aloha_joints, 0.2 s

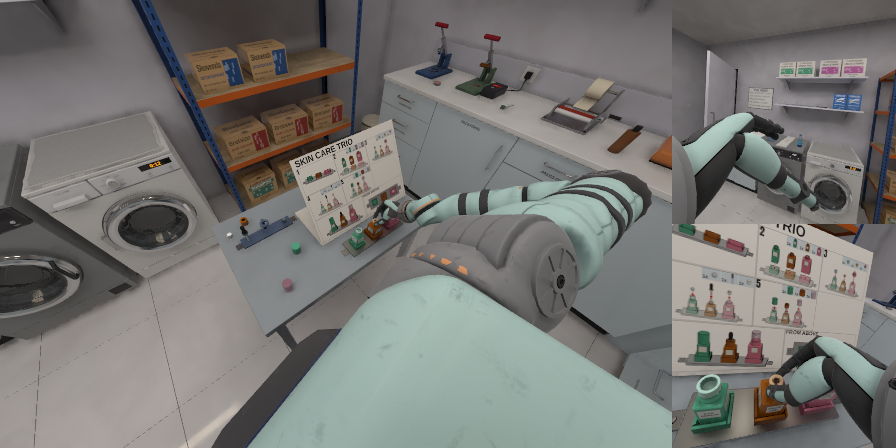R joints -48 74 3 113 11 -22 121, 256 -507 83, 35 34 -87, 70 -72 0, 7, tips 13 25 105, 13 51 105, 6 37 57. L joints -45 55 69 130 118 -44 49, 283 452 471, 65 -61 -46, -76 -51 -40, 81, tips 13 10 103, 18 -89 104, 3 -89 105. Torso joints 410. Base. Head -49 51. Camera 42 -57 657, 41 -47 -78, -75 -66 0
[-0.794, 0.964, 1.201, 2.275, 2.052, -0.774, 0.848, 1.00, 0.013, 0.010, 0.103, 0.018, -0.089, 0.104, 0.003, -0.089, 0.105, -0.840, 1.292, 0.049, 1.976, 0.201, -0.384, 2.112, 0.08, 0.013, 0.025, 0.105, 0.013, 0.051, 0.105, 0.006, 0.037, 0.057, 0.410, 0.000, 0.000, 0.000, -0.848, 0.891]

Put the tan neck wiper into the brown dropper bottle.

[-0.793, 0.965, 1.200, 2.275, 2.051, -0.774, 0.848, 1.00, 0.013, 0.010, 0.103, 0.018, -0.089, 0.104, 0.003, -0.089, 0.105, -0.844, 1.207, 0.074, 1.920, 0.135, -0.220, 2.077, 0.00, 0.014, 0.031, 0.103, 0.014, 0.046, 0.104, 0.006, 0.037, 0.057, 0.410, 0.000, 0.000, 0.000, -0.847, 0.891]
